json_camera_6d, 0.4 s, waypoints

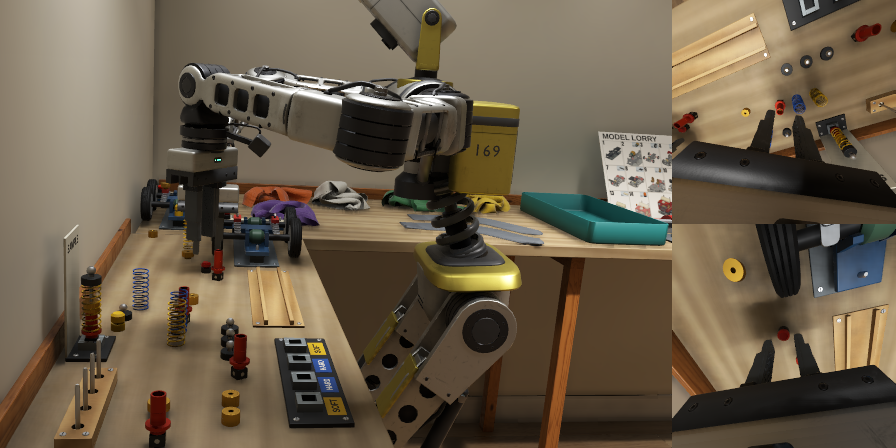R -246 45 1330, -7 98 21, 99 4 16, 29. L -197 9 1025, -7 98 20, -42 16 -89, 26. Base. Camera 384, 7 -98 -21
{"right": {"position": [-0.246, 0.045, 1.330], "rotation": [-0.149, -0.214, 0.965, 0.986, 0.038, 0.161], "gripper": 0.029}, "left": {"position": [-0.197, 0.009, 1.025], "rotation": [0.905, 0.147, -0.398, -0.419, 0.156, -0.895], "gripper": 0.026}, "base": [0.000, 0.000, 0.000]}

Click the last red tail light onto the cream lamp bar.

{"right": {"position": [-0.249, 0.074, 1.337], "rotation": [-0.149, -0.208, 0.967, 0.987, 0.033, 0.159], "gripper": 0.029}, "left": {"position": [-0.197, 0.010, 1.025], "rotation": [0.906, 0.147, -0.398, -0.418, 0.157, -0.895], "gripper": 0.026}, "base": [0.000, 0.000, 0.000]}
